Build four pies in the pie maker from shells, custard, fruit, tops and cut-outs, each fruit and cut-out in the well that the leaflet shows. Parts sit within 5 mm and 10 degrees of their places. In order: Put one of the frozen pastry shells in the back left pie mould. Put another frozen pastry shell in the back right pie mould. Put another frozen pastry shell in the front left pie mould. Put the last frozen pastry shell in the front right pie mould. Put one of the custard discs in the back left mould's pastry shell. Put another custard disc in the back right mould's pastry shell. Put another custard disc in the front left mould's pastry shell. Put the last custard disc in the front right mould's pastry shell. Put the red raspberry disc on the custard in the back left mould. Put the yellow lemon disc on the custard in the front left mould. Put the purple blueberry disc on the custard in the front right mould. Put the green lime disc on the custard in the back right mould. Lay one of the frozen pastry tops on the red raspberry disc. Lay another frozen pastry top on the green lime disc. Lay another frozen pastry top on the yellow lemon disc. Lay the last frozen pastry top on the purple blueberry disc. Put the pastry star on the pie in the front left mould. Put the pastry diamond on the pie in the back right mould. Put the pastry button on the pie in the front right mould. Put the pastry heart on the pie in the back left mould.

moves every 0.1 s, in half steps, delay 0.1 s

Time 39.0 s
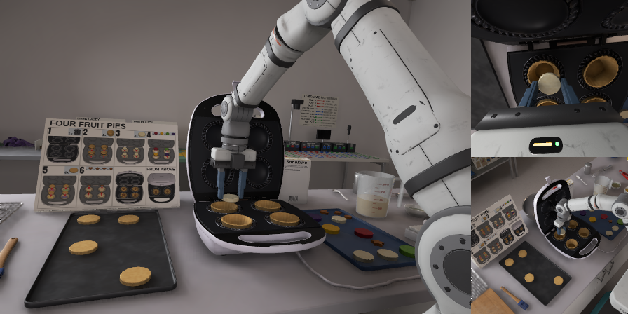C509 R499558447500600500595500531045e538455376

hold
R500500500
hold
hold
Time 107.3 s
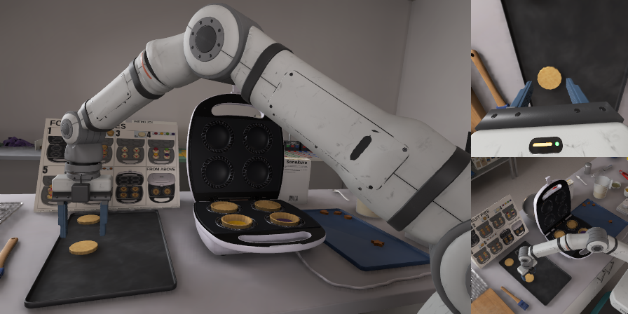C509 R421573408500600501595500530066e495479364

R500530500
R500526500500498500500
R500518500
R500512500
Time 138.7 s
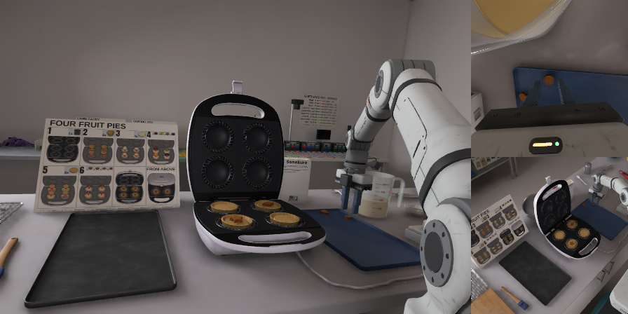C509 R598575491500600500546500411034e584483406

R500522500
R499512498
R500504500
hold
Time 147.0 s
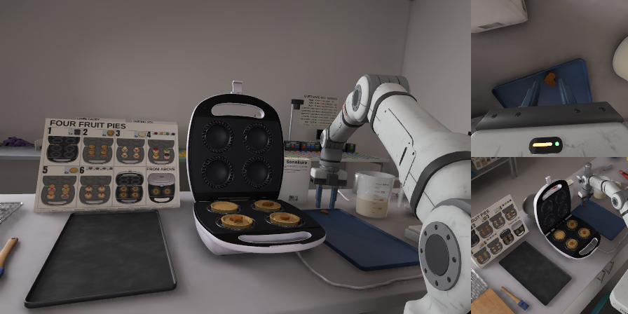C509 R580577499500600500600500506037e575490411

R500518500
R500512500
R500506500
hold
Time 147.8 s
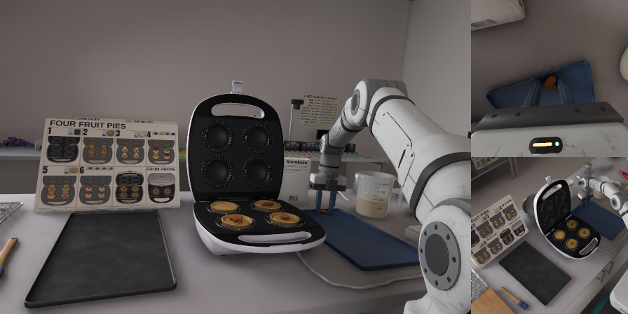C509 R580580500500600500600500506033e575492412

hold
R500500500500500500497
hold
R500498500500500500497
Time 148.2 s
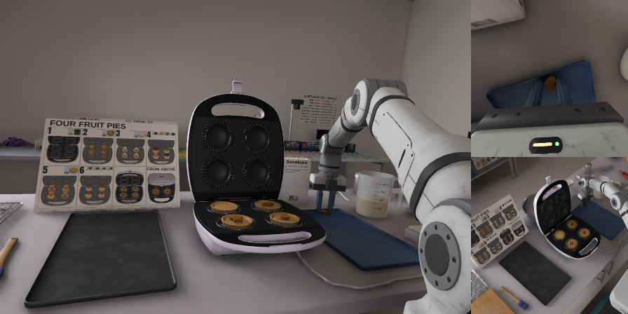C509 R580580499500600500600500506027e575492412

hold
hold
R502500499500500500497
hold
R500500500
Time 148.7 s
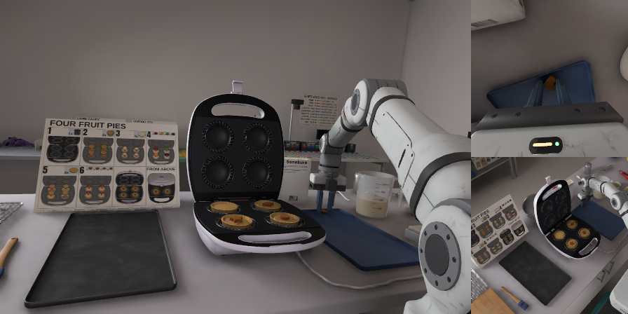C509 R580580499500600500600500506024e575492412

hold
R500500500500500500497
R499496498500500500496
R497478495500498500508
R492458489500496500500
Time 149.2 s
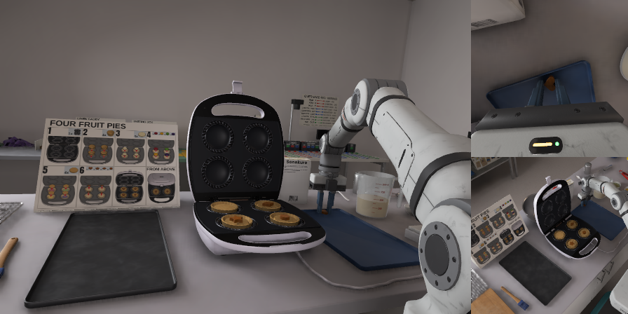C509 R580580499500600500600500506022e575492412

R474442464500488500508
R455440438500476500500
R436446414500460500500
R424458405500446500500
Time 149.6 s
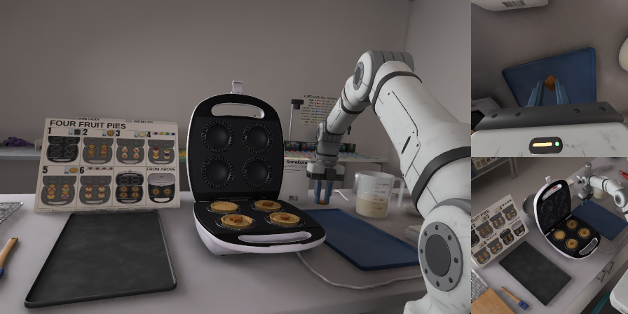C509 R574569490500600501598500519022e572479405

R412466407498434501500
R404468413498428501500
R396470424500424500500
R390470434500424500500
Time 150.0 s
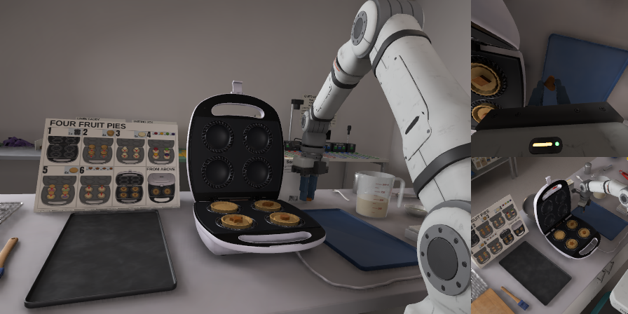C509 R555562471500600500578500562022e564462391

R384470444500424500500
R379470451500424500500
R378470454500426500500
R377472457498426501500
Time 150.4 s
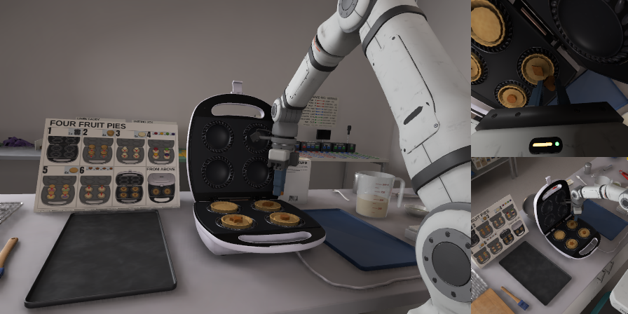C509 R531556459500600501534499594022e554454381

R377480457498428501500
R381490459500432500500
R399510463500446500500
R421528472499460503500
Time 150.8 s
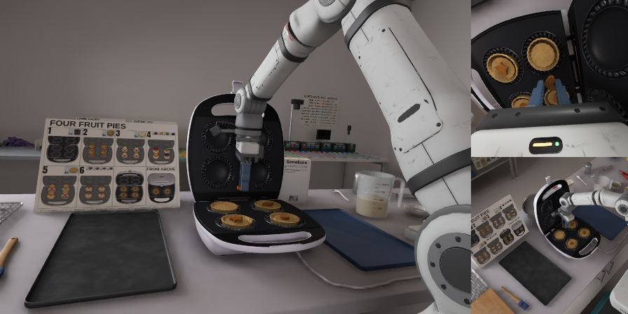C509 R506552450501600500484500599022e543453376

R455540483499476503500
R481538494501488502500
R496524497
hold
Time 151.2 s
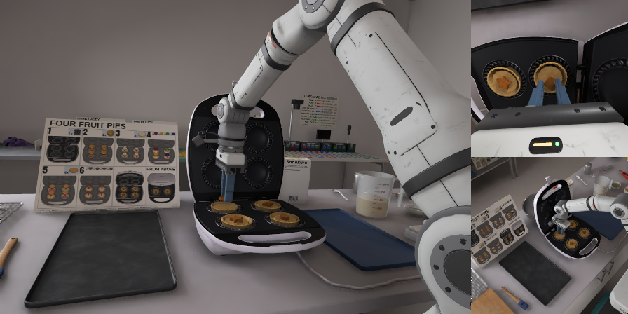C509 R498560447500600500468500595022e537456377

hold
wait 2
R499508503499500498500
R499514503499502498500
R499516503
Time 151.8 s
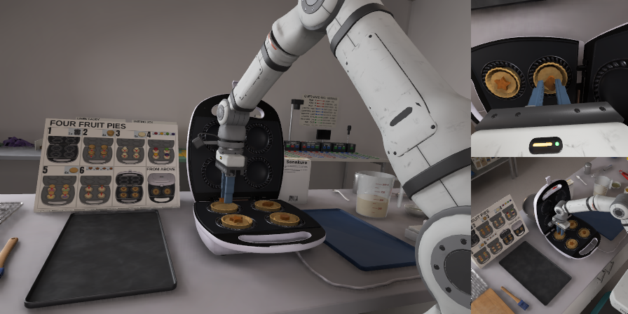C509 R498561447500600500469500595022e537456377

R500512500
R500508500
R500506500500500500512
hold
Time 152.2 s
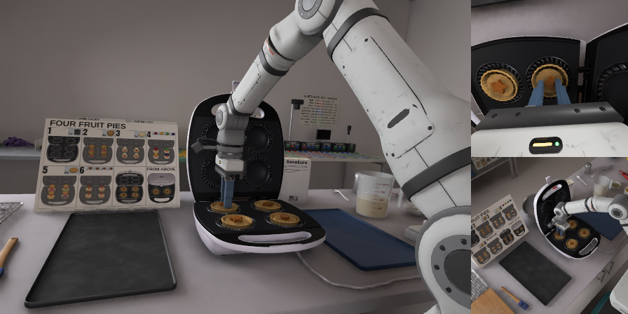C509 R497563448500600500469500595022e536457379

hold
hold
hold
hold
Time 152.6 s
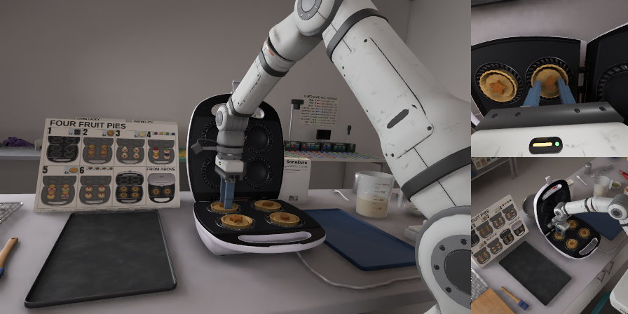C509 R497564448500600500469500595034e536458379

R500482500
R503462496
R515446481
R531442461
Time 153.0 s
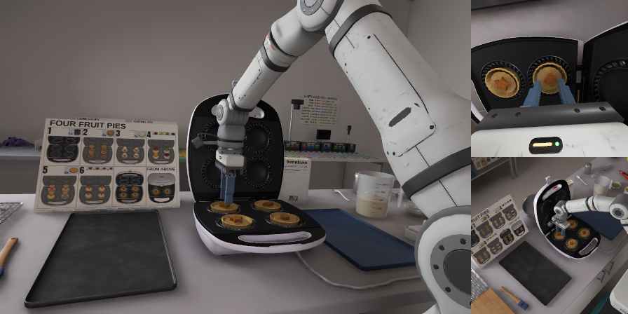C509 R498559447500600500469500595034e537456377

R548440441
R560442425500500500536
R567446417
R567450414
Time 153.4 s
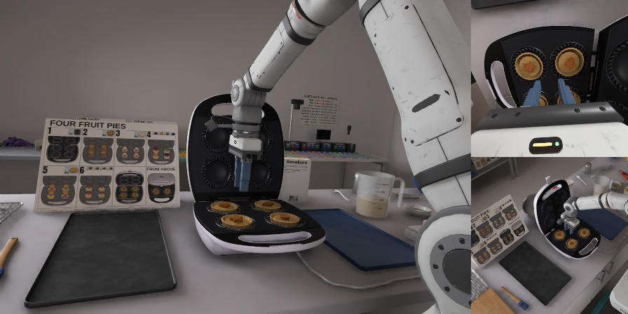C509 R508547434500600500469500595037e545446365

R567452414
R567454417
R560460425
R550468437
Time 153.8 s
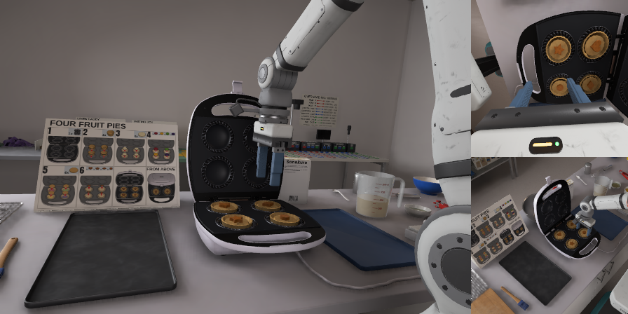C509 R522537417500600501469499595070e556436345

R536476453
R527484470
R514492484
hold
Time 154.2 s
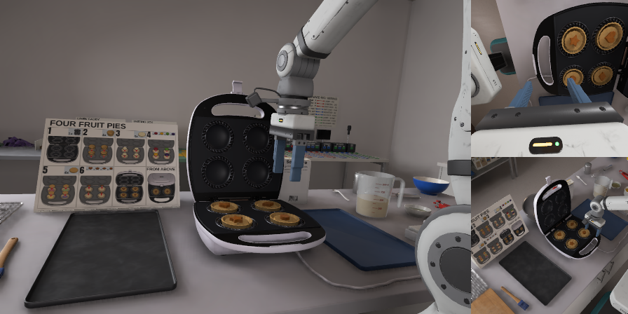C509 R530533408500600500469500595070e563434332

hold
hold
hold
hold
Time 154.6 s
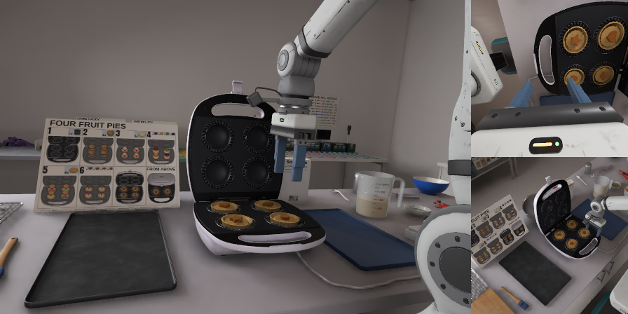C509 R530533408500600500469500595070e563433332

hold
hold
hold
hold
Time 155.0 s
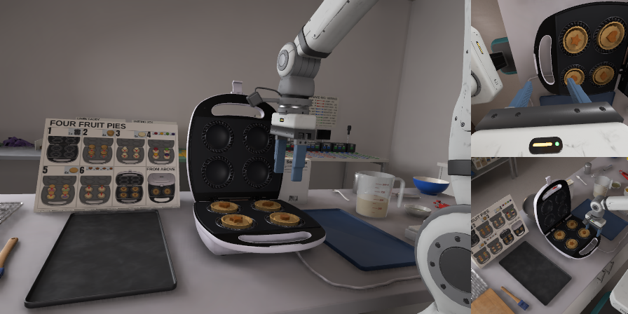C509 R530533408500600500469500595070e563433332

hold
hold
hold
hold
